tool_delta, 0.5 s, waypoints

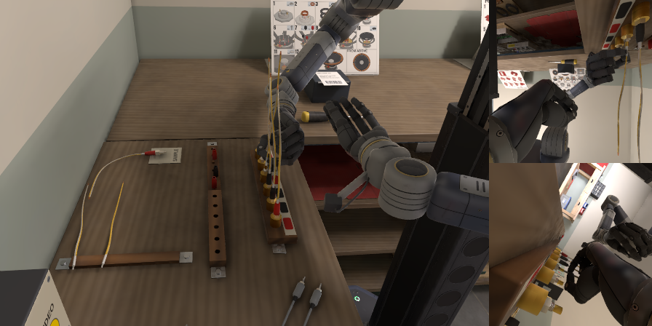R 58 419 636, -65 18 -74, 75 1 -66, 0, tips 16 38 107, 19 51 109, 7 45 63, -10 43 56, -22 42 51. L 174 296 635, -46 -46 76, -39 -66 -64, 0, tips 15 -41 123, 22 -51 126, 4 -50 125, -12 -51 122, -27 -53 109. Base. Camera 493, 2 56 83, 100 -3 0

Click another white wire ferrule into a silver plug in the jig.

R497499500500500500501t506521485i505481483m500500500r500500499l500500500 L501500500500500500500t500498499i499503499m500501500r500500500l500500500 B500500500
